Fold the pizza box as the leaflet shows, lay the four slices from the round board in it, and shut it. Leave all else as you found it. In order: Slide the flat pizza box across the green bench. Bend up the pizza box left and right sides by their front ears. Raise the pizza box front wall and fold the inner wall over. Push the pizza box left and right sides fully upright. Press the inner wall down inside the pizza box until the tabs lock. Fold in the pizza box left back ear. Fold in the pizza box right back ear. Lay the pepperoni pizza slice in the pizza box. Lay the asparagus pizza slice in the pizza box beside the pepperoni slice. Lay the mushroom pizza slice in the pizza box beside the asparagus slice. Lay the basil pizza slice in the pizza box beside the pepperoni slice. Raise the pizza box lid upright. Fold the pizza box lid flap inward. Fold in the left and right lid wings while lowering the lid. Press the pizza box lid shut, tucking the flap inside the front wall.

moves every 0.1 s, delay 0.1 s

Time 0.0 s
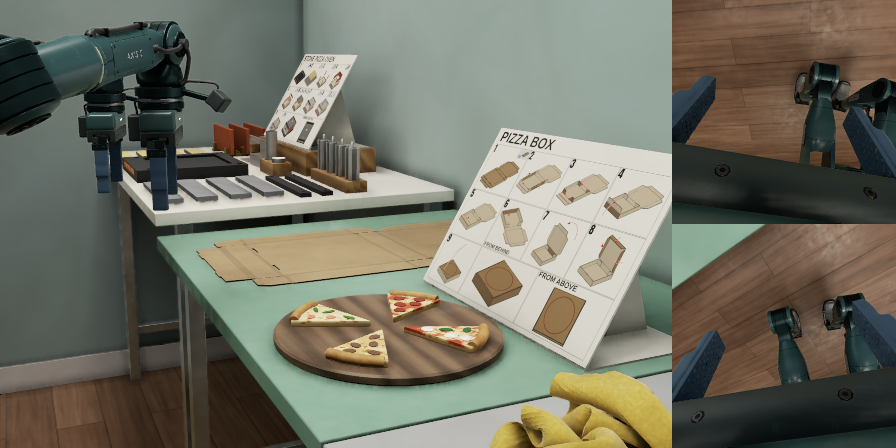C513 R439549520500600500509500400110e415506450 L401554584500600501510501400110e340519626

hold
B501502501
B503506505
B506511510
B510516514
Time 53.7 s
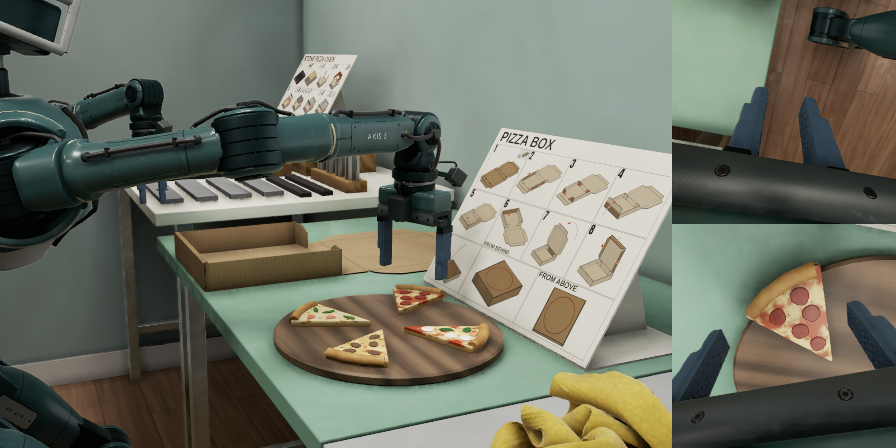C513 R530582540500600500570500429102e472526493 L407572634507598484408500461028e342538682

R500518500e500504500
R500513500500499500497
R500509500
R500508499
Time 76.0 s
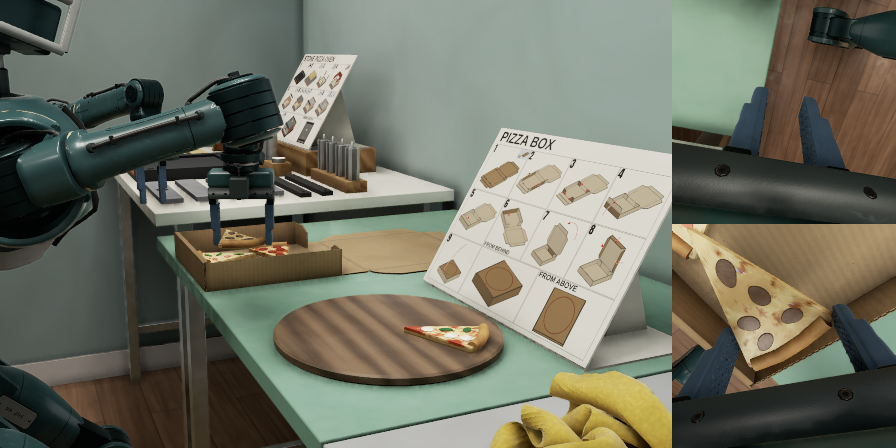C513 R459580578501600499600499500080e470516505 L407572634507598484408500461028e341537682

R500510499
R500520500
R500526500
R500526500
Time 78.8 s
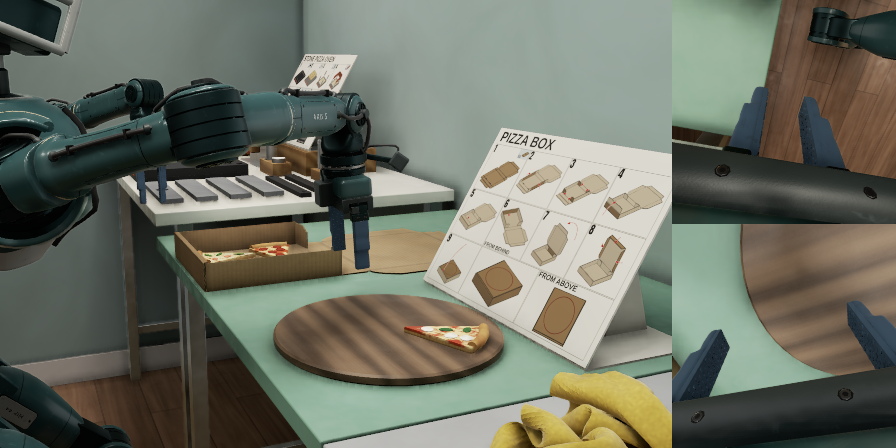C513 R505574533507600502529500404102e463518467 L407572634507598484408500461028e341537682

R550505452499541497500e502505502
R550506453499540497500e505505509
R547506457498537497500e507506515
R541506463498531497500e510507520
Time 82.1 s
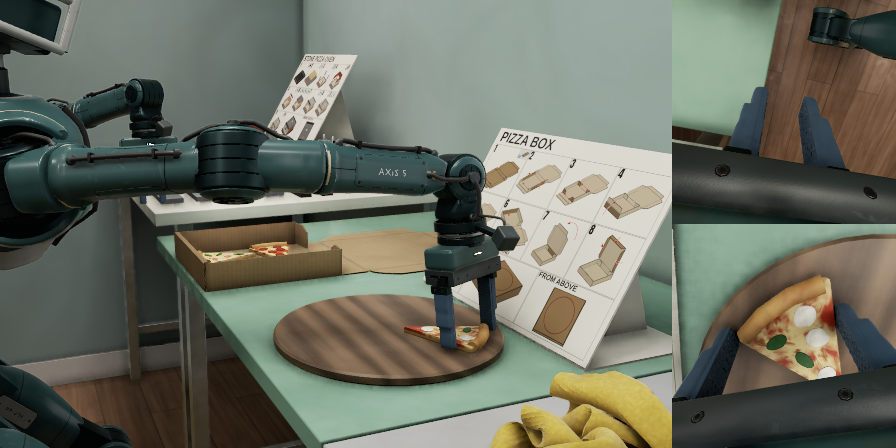C513 R544592495510599490430500429084e469530476 L407572634507598484408500461028e341537682

R500500500500500500497
hold
R500500500
R500497500
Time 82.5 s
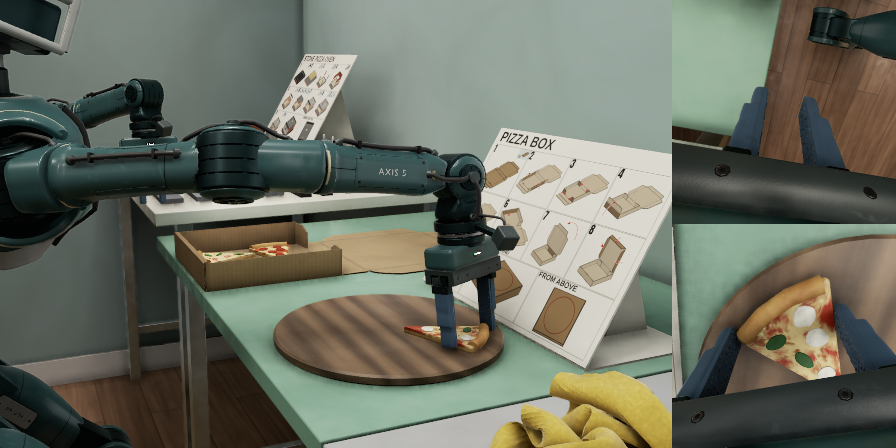C513 R544592495510599490430500429080e469530476 L407572634507598484408500461028e341537682

R500491500
R499483501
R498476503
R494473511500498500500e497484500
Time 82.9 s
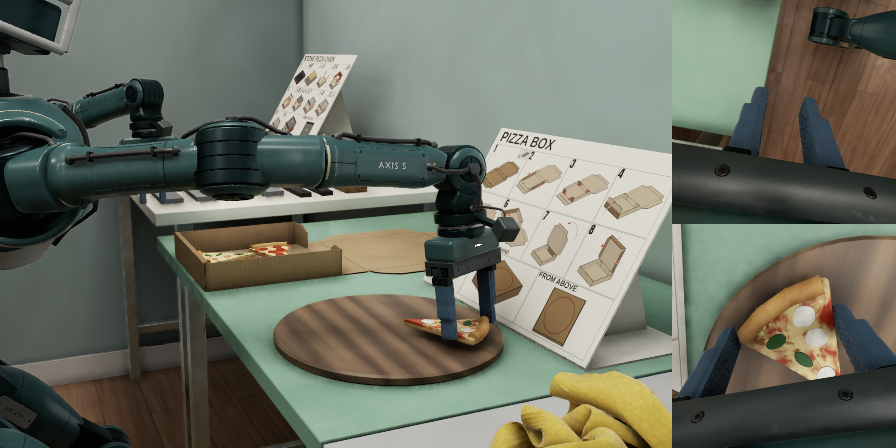C513 R544589495510599490430500429080e469528476 L407572634507598484408500461028e341537682

R487474522500496500500e497482499
R478479535499493500500e496483498
R470487548500489500500e496486498
R466492556500487500500
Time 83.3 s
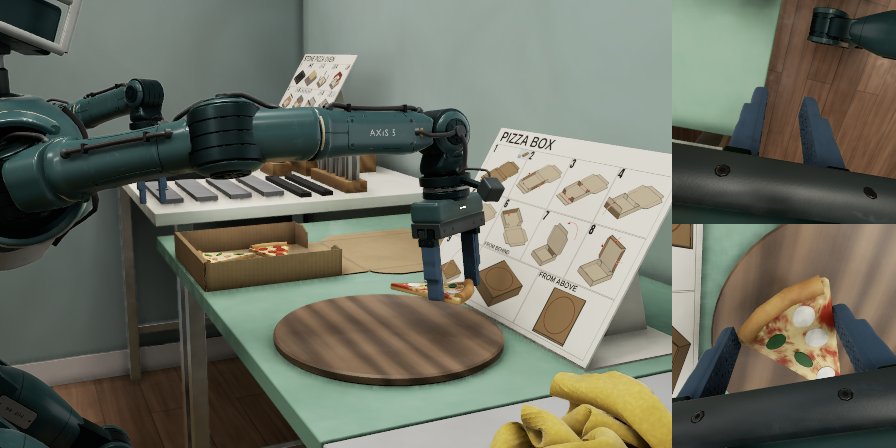C513 R539577505511599490435499424080e467521475 L407572634507598484408500461028e341538682

R465495559500487501500
R464497559500487501500
R464498559501487501500e503491521
R464499558501486500500e503490525
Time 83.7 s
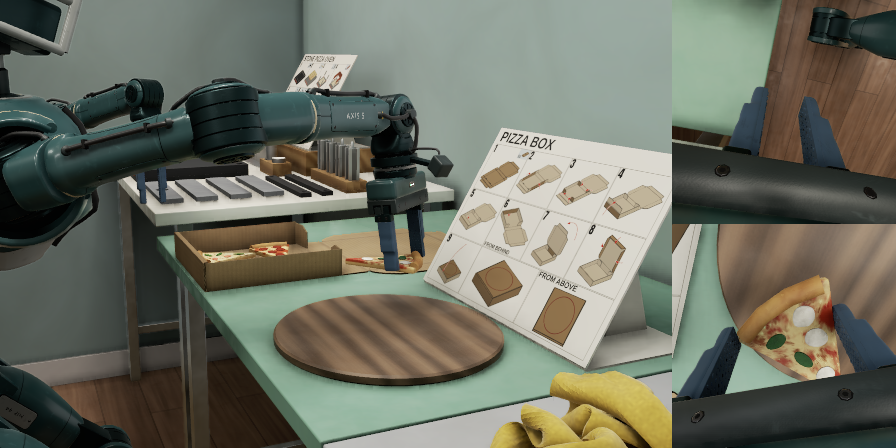C513 R523574530512599492451499413080e467517479 L407572634507598484408500461028e341538682

R464500559500486500500e503493530
R464501559500487501500e503496534
R464502559500487501500e502498537
R464504559501486500500e501499540
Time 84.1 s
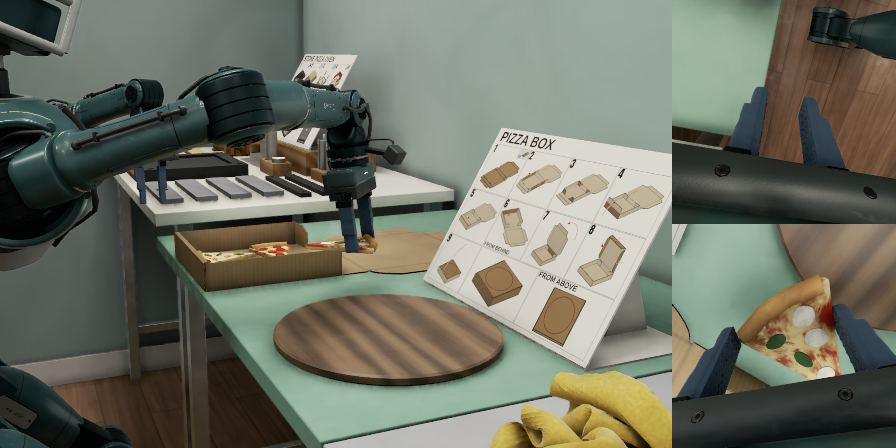C513 R508574556513599495470499405080e469514492 L407572634507598484408500461028e341538682

R464506559501486500500e498499543
R466506556500488500500
R469506551500489500500
R475507540501491500500
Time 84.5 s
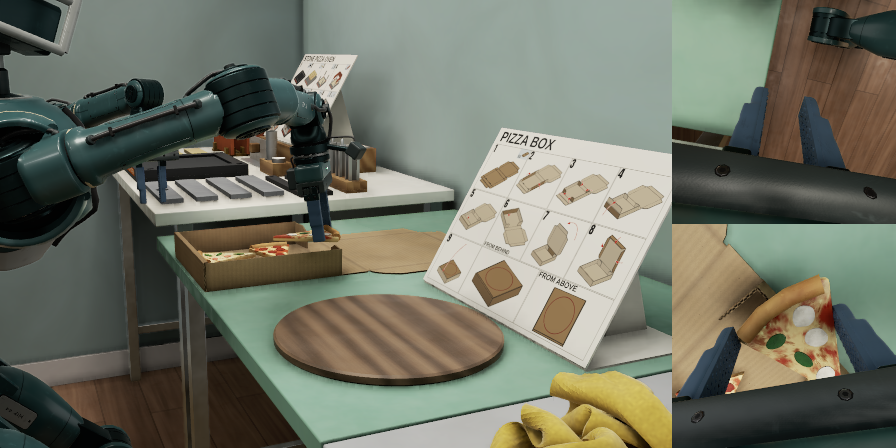C513 R492576582514599497490499401080e468514511 L407572634507598484408500461028e341538682

R483507526501494500500
R491505514
R497503506
hold
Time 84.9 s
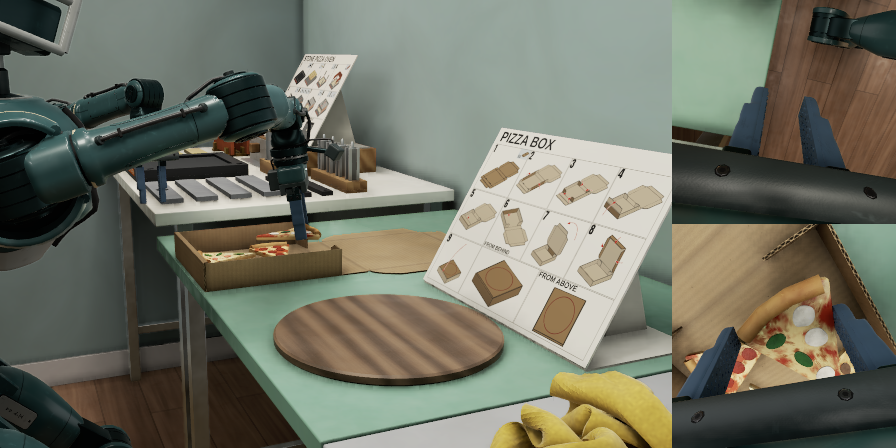C513 R484579595515599499499499400080e466516522 L407572634507598484408500461028e341538682

hold
hold
R500509500
R500520500e501506502
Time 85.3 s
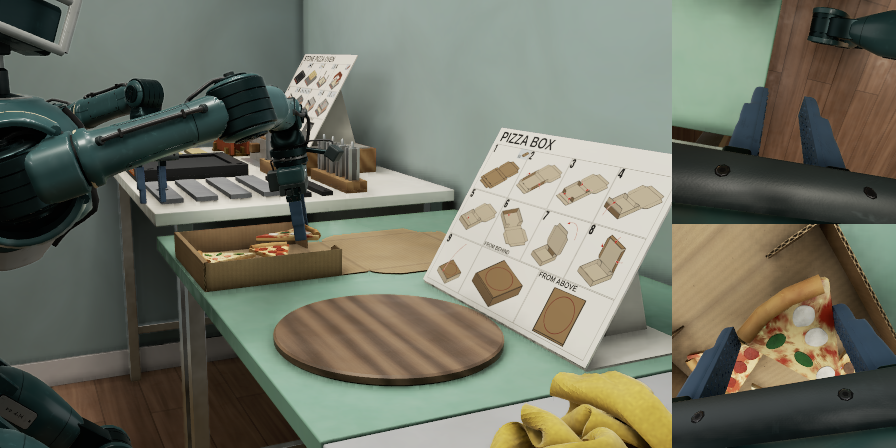C513 R484579595515599499499500400080e466517522 L407572634507598484408500461028e341538682

R500526500
R500526500500499500500
R500521499
R500514500
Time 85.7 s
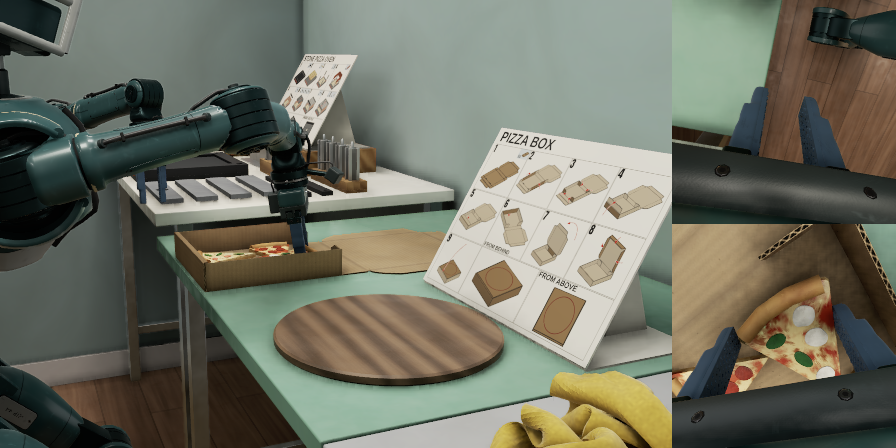C513 R485591595514599499500499400080e467521523 L407572634507598484408500461028e341538682

R500509500
R500506500500500500512
R500503500
hold
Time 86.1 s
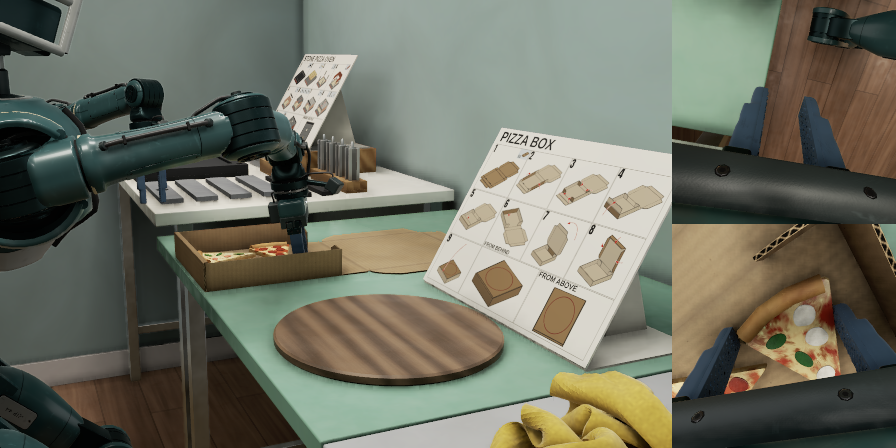C513 R485594595514599499500500400086e468523523 L407572634507598484408500461028e341538682

hold
R500498500
R500488500
R500476500
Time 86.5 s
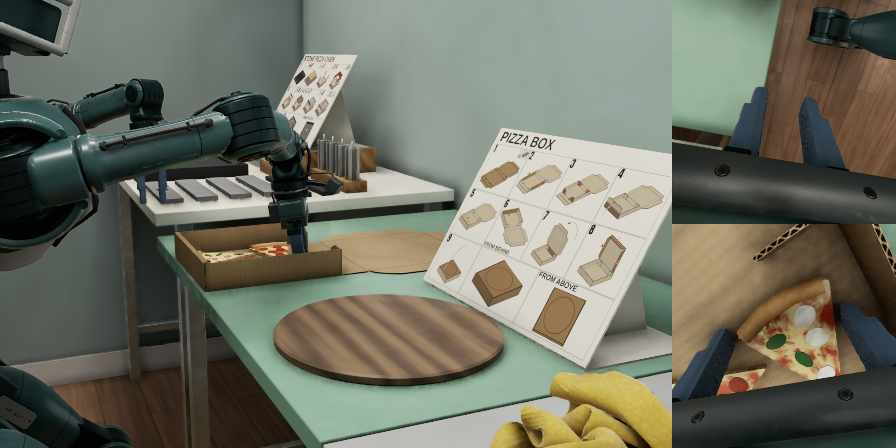C513 R485593595514599499500499400092e468523523 L407572634507598484408500461028e341538682

R500469499 L501500497
R503468497e497482496 L504501494501500500500
R509469491 L508502488502500501500
R515473485500500500497 L511503483502500501500
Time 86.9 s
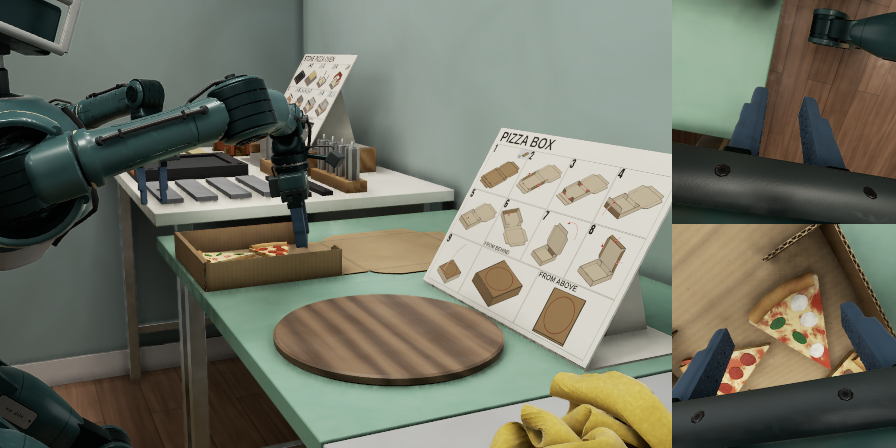C513 R485580594515599500500500400092e467517522 L408572632507599485408500461028e343538682

R521482480503501501496 L514505478503500501500
R527491476506501501497 L516505475503500501500
R535495471512500501500 L518505472504500502500
R541497467517500501497e507510445 L519505470504500502500
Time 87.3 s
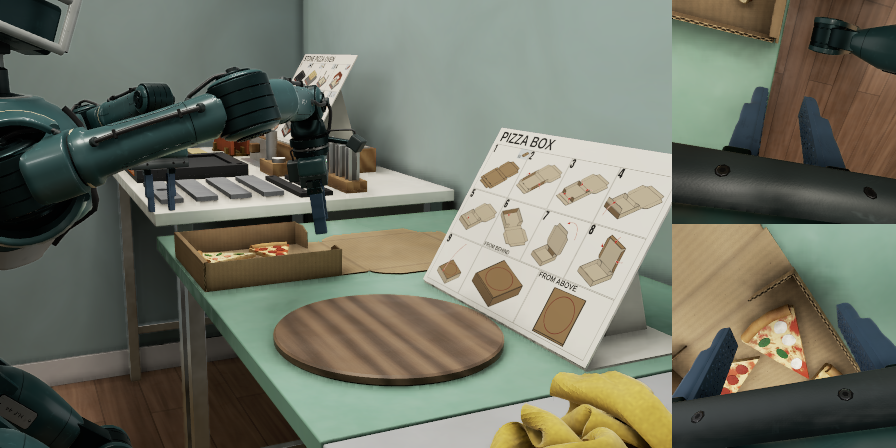C513 R496573585514599506499507400086e468515512 L415574622505599489408500461028e360538682

R545498467521500501500e504515444 L520505469504500501500e551497486
R544498472523500500497 L519506470504500501500e549494482
R539499483522500500500 L519506472504500502500e545496481
R533502494521500498497 L517505474503500502500
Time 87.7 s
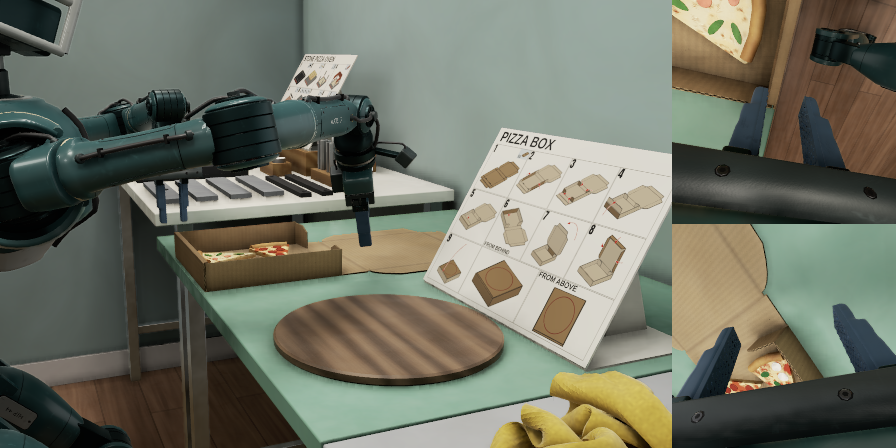C513 R512572573513593534499534406080e470522488 L422577610502600495408500461028e383537676

R528508506520500494500 L515504477502500501500
R524514514520499489497 L512504481502500500500
R521520519521499485500 L508502488
R518524520521499482497 L504501493501501500500
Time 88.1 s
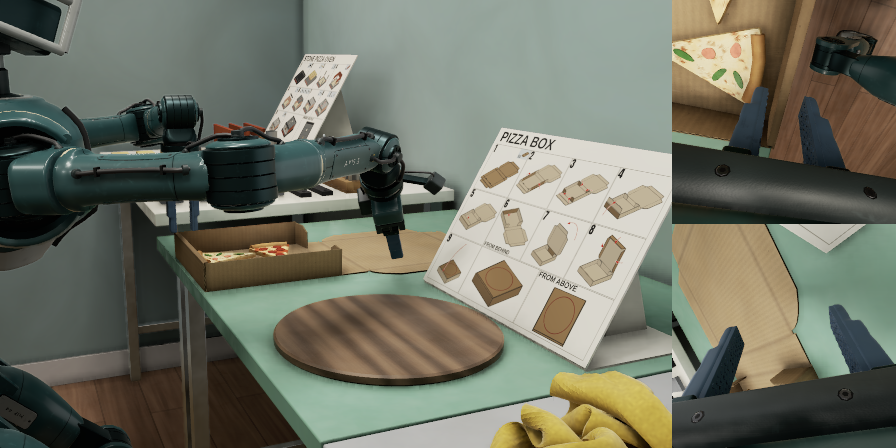C513 R526576575522574564507564424074e471533480 L429579599500600500408500461028e398537668

R515523518518499483500
R511518515514500487497
R506510509508500493500
R502504503503500497497
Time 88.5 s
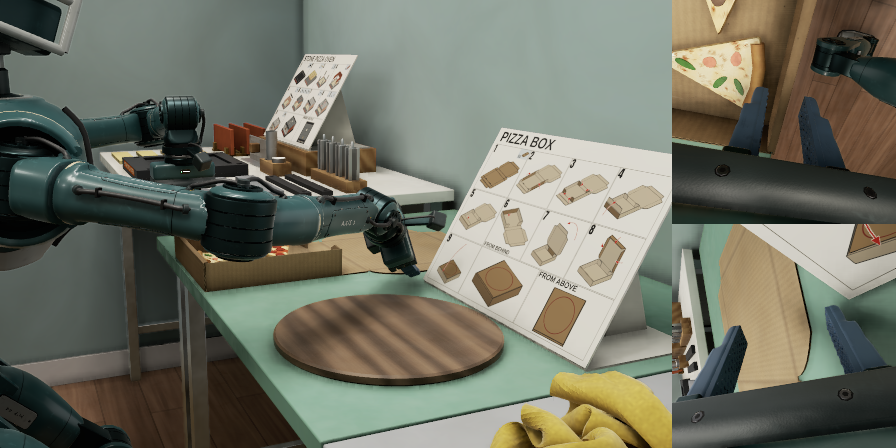C513 R532585581534552579522577440068e470548478 L430579597500600500407500462028e400536666

R500500501
R499500500500500500497
hold
R500500500500500501497
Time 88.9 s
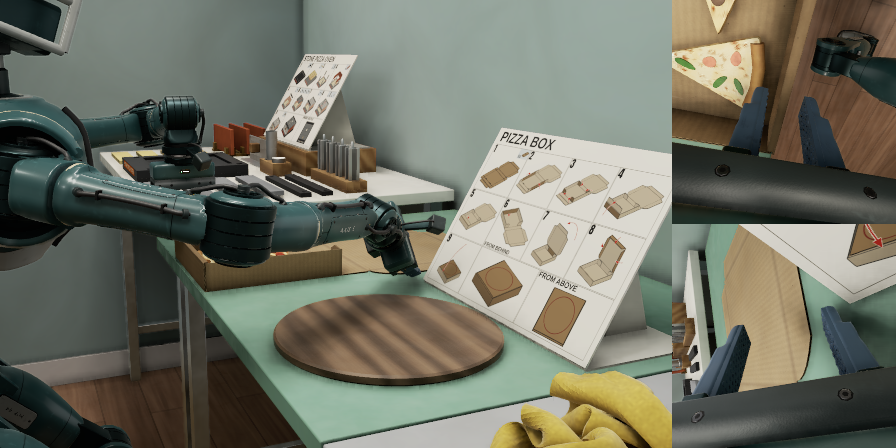C513 R533585582535548580524578442062e470549479 L430579598500600500407500462028e400536666

hold
R500501500500500500497
L500501500500500500496
R500500500500500500497 L500506500
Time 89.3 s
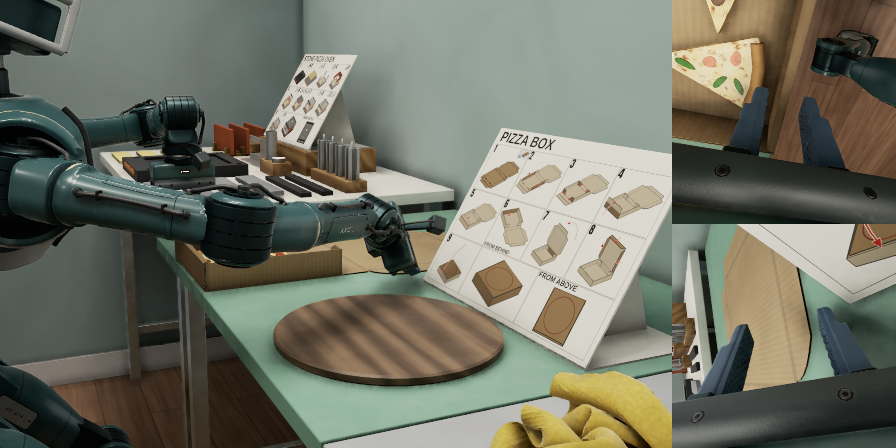C513 R533586582535549580524578442056e470550479 L430579598500600500407500462027e400536666

L500512500
L500517500
L500519500
L500518500
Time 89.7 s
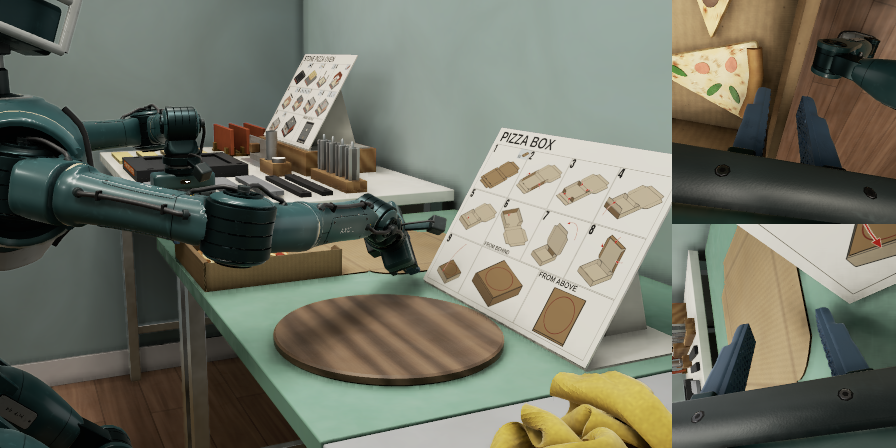C513 R533586582535549580524578442053e470550479 L430585598500600500408500462024e400539666

L500515500
L500508500
hold
hold
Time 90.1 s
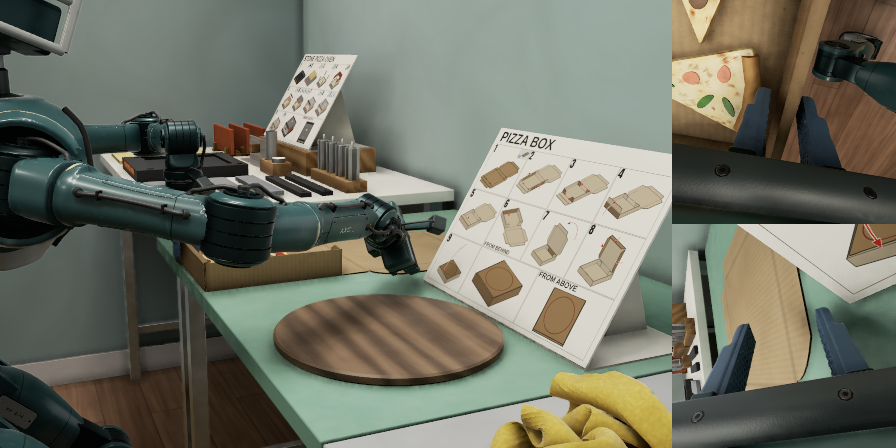C513 R533586582535549580524578442053e470550479 L430590598500600500408500462024e399543666

L500500500500500500476
hold
hold
hold
hold
